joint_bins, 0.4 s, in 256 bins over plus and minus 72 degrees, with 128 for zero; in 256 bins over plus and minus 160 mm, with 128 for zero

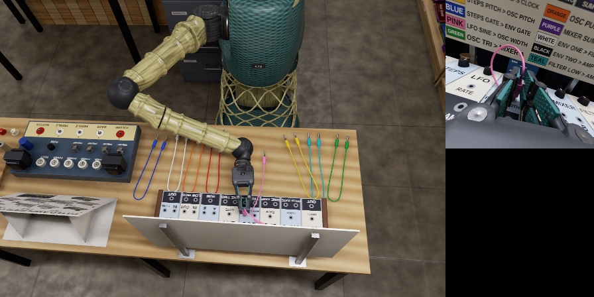R joints 105 32 58 118 -2 77 117, 835 -26 937, 99 9 -7, 9 -100 0, 12. Torso joints 523. Base. Camera 1233 19 2160, -46 -10 -88, -8 99 -7

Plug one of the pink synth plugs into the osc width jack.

127 128 127 128 127 128 129 7 128 128 128 128
